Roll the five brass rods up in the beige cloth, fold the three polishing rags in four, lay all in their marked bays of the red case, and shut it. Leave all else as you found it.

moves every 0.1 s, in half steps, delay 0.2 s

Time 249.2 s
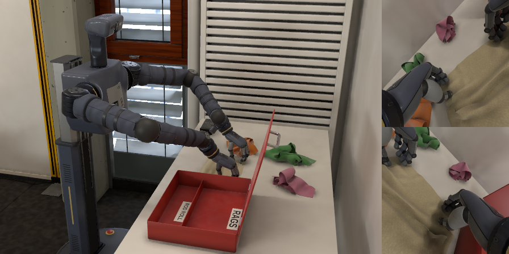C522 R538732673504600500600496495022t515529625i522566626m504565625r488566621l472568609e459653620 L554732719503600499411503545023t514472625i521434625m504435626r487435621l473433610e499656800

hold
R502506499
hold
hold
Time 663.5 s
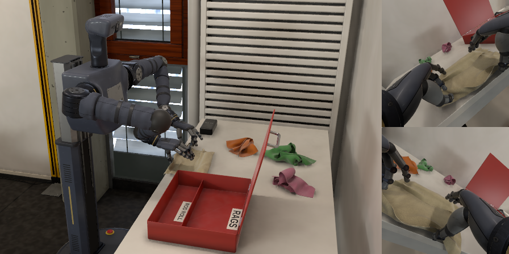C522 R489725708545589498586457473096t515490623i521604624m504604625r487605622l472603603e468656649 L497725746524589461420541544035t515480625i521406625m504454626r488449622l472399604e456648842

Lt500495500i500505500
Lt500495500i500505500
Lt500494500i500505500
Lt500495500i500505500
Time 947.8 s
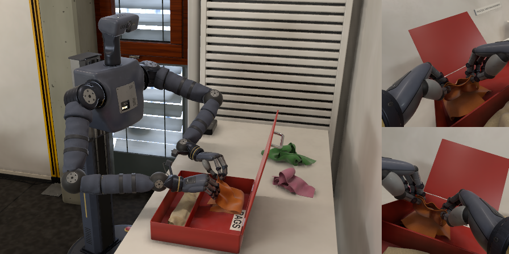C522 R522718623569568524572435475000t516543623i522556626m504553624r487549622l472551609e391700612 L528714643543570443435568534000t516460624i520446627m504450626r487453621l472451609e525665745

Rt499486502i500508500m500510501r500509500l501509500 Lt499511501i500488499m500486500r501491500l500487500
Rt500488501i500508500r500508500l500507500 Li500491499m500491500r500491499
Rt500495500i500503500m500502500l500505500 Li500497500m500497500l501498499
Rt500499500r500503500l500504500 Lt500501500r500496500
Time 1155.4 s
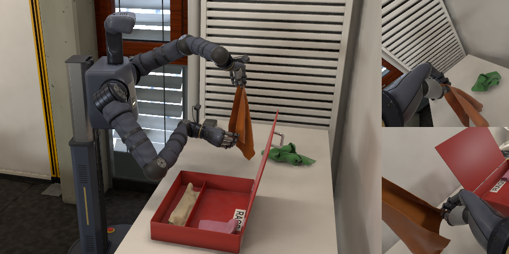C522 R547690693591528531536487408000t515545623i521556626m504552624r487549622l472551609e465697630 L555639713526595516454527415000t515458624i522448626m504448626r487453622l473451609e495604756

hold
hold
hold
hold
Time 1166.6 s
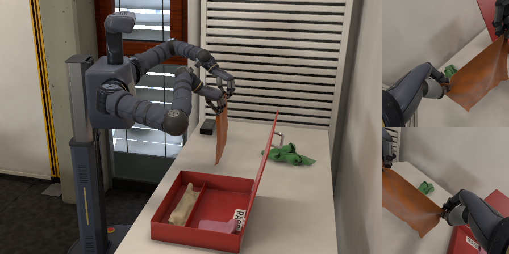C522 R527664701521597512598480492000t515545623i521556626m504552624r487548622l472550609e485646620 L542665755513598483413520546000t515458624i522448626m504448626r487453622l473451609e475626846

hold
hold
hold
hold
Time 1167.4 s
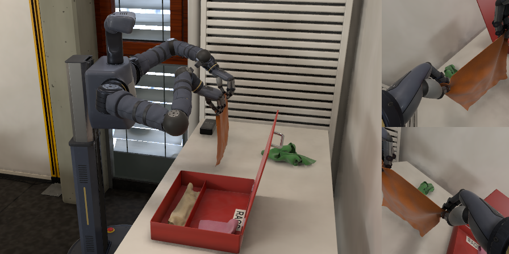C522 R527664701521597512598480492000t515545623i521556626m504552624r487548622l472550609e485646620 L542665755513598483413520546000t515458624i522448626m504448626r487453622l473451609e475626846

hold
hold
hold
hold
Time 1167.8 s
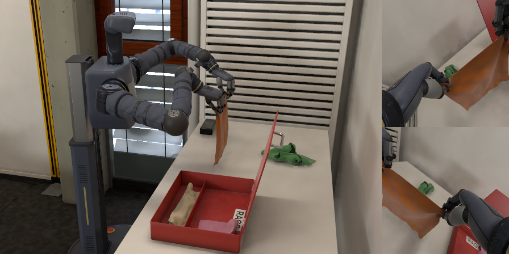C522 R527664701521597513598480492000t515545623i521556626m504552624r487548622l472550609e485646620 L542665755513598483413520546000t515458624i522448626m504448626r487453622l473451609e475626846

hold
hold
hold
hold
hold
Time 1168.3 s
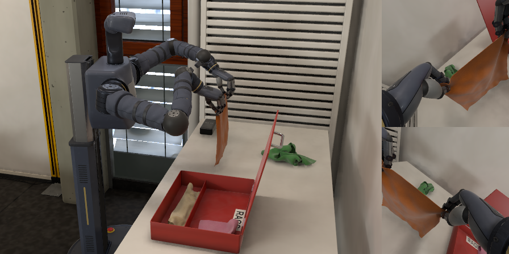C522 R527664701521597512598480492000t515545623i521556626m504552624r487548622l472550609e485646620 L542665755513598483413520546000t515458624i522448626m504448626r487453622l473451609e475626846

hold
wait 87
L501500502497500502500
R500502500502500499500 L502502503493500504500
R500504500 L501502506491500505500
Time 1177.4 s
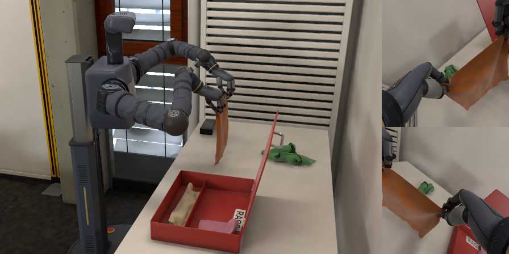C522 R527664701521597512598480492000t515545623i521556626m504552624r487548622l472550609e485646620 L542665755513598483413520546000t515458624i522448626m504448626r487453622l473451609e475626846

R499504498503500501500 L501502506488500507500
R498504497504500500500 L500502504485500506500
R498504497504500500500 L501504506485500506500
R499504498 L501504506488500507500
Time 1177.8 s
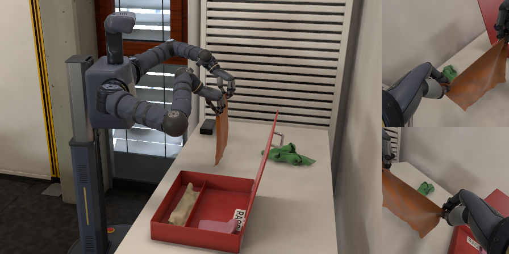C522 R527664701521597514598480492000t515545623i521556626m504552624r487548622l472550609e484646619 L542665756509597476413520544000t515458624i522448626m504448626r487453622l473451609e473627847

R499504498503500501500 L503504505488500507500
R499504498504500500500 L504504507486500508500
R501502497 L502504508486500508500
R500502496502500499500 L501502506490500506500
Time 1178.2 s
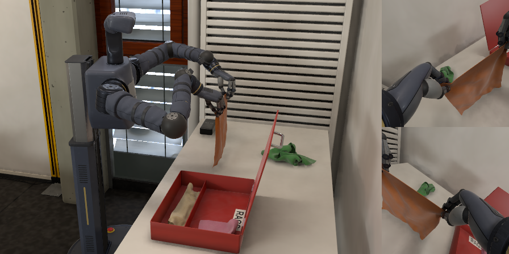C522 R527665701521596517598480491000t515545623i521556626m504552624r487548622l472550609e483648618 L542666757504594466412519542000t515458624i522448626m504448626r487453622l473451609e472630849

R498502497503502501500 L500500504493500504500
L500500504
R501500497500500500500 L502500503
hold
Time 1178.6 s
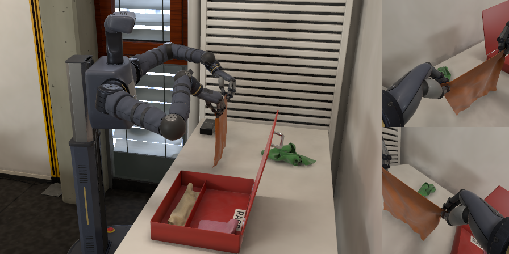C522 R527666701522596519597480491000t515545623i521556626m504552624r487548622l472550609e482649617 L542667757500591458411519541000t515458624i522448626m504448626r487453622l473451609e470632850

hold
R499500498
hold
hold
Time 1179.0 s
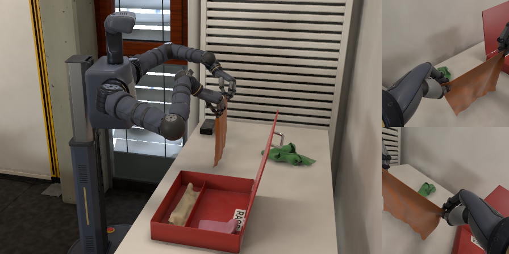C522 R527666701522596519598480491000t515545623i521556626m504552624r487548622l472550609e482649617 L542667757500591458411519541000t515458624i522448626m504448626r487453622l473451609e470632850

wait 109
R500500496 L500500500
R499500494 L499500498
R499502494 L498500497
R498502492 L498502497
R498502492 L499502494
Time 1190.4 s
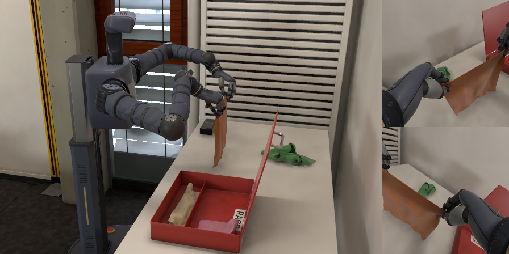C522 R527666700522596519598480491000t515545623i521556626m504552624r487548622l472550609e482649616 L542667757500591458411519541000t515458624i522448626m504448626r487453622l473451609e470632850

R498502492 L499502494
R499502494 L500500496
R500502496 L498500497
hold
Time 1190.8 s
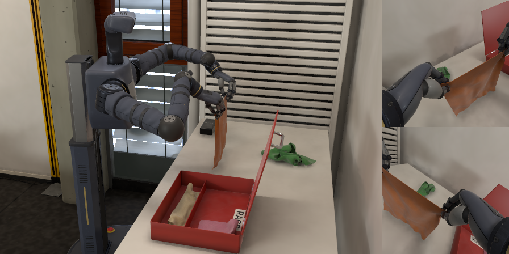C522 R526667699522596519598480491000t515545623i521556626m504552624r487548622l472550609e481649615 L542667756500591458411518541000t515458624i522448626m504448626r487453622l473451609e471632850

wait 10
R501502497 L500502500
R501506497e497496495 L500506500e498494501
R501508497 L503508501
R502510496 L504510500500500500500
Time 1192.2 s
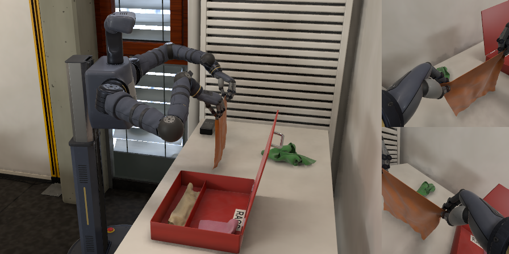C522 R527667699522596519598480491000t515545623i521556626m504552624r487548622l472550609e481650615 L542668755500591458411519541000t515458624i522448626m504448626r487453622l473451609e471632850

R503512498 L504512500
R505512497 L504512500
R507512496 L506512499
R509512495501500502500 L509512500501500502500
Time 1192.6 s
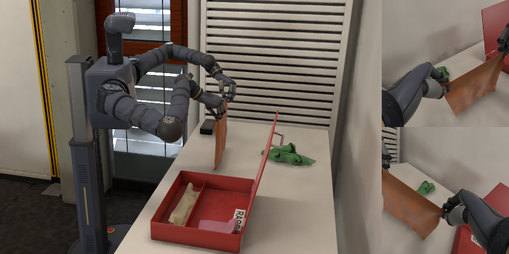C522 R527669699522596519597480491000t515545623i521556626m504552624r487548622l472550609e480650614 L542670755500591458411519541000t515458624i522448626m504448626r487453622l473451609e472632849

R511512496 L511512499
R513512495499500503500 L512512498501502502500
R515512494 L515512498
R518512495 L519512496503500501500
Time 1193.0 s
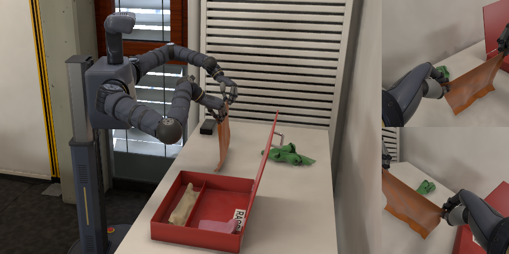C522 R529672698521596520598481491000t515545623i521556626m504552624r487548622l472550609e479651614 L544672754499591458410518541000t515458624i522448626m504448626r487453622l473451609e473632848

R519514494501500502500 L520514495
R521514493 L522514494501500502500
R524516493499498503500 L523516496
R524516493 L525516495501502502500
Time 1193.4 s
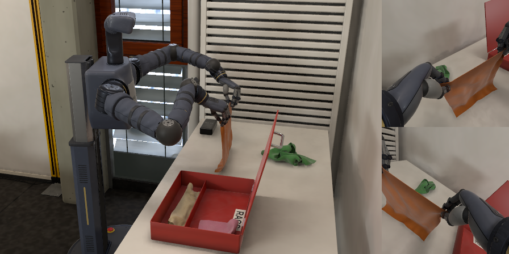C522 R533675697519596519598482491000t515545623i521556626m504552624r487548622l472550609e479653614 L548675753498591459411516542000t515458624i522448626m504448626r487453622l473451609e476633846

R524518493499500503500 L525518495
R525522491500500504500 L524520493504502502500
R523524492 L525522495
R525524491500500504500 L527524494502500503500
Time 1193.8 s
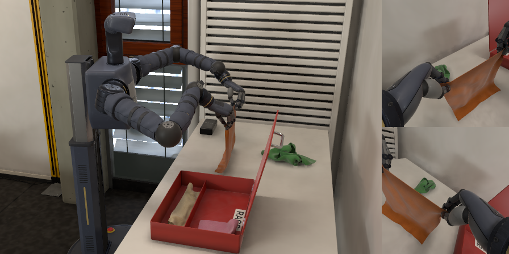C522 R538678696517597519598484491000t515545623i521556626m504552624r487548622l472550609e479654614 L553679752496591459411515543000t515458624i522448626m504448626r487453622l473451609e480634843

R526524492500500504500 L525524495502500503500
R527526494500498504500 L525526495502502503500e520506479
R526526492 L527524494502502503500e519506480
R525524491499500503500 L527524494e521506476
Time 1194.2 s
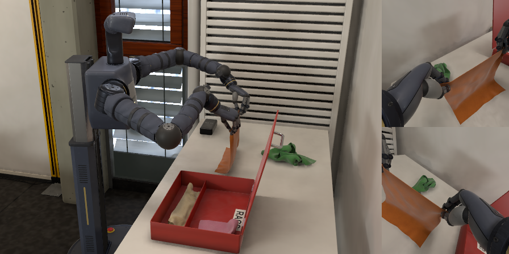C522 R543683694514597520599487492000t515545623i521556626m504552624r487548622l472550609e478656614 L558684751493592461411512544000t515458624i522448626m504448626r487453622l473451609e485636838

R525524491499500503500e502504503 L524524493501502502500e517510477
R526524492e502500503 L525524495e517514481
R526524492501500502500 L523524496503500501500e515514482
R523526492 L523524496e514514480
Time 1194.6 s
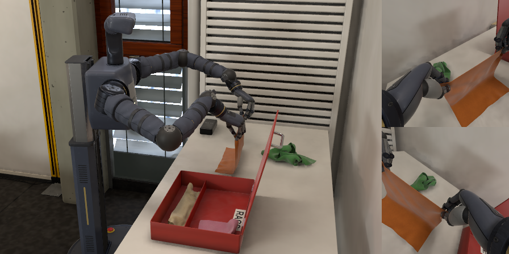C522 R548689693511597520599490493000t515545623i521556626m504552624r487548622l472550609e479658615 L564690749490592462411509545000t515458624i522448626m504448626r487453622l473451609e490638833

R523524492499500503500 L525522495501500502500
R524524493 L524524493
R524524493 L523524496501500502500
R523524492501500502500 L523524496501502502500
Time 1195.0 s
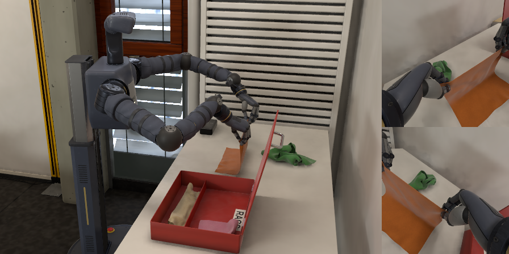C522 R554694692510597520599492493000t515545623i521556626m504552624r487548622l472550609e479659616 L569695748489592463411508545000t515458624i522448626m504448626r487453622l473451609e493642829

R518520492 L519518496
R513514495 L512514498
R507508496498500501500 L506506499
hold
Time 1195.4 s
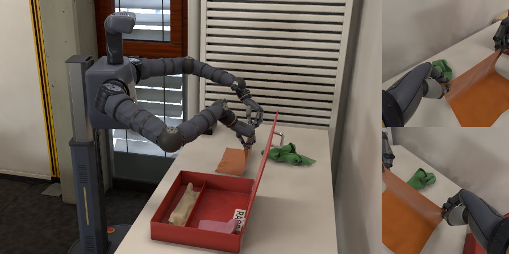C522 R559699690508597521600493493000t515545623i521556626m504552624r487548622l472550609e480661618 L574700746487592464412506546000t515458624i522448626m504448626r487453622l473451609e496645824

hold
hold
hold
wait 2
L499498503
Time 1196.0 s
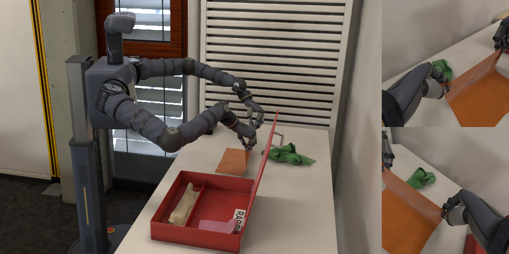C522 R559700690508598520600493493000t515545623i521556626m504552624r487548622l472550609e480661618 L575701746488592464412506546000t515458624i522448626m504448626r487453622l473451609e497646823

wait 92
R493502500500500496500 L495502503501498497500
R485504502499502494500 L489504504500498496500
R477508504500502491500 L483506507496496493500
R472512507500502488500 L477510508494496490500
R469514506499502487500 L473512509493496488500
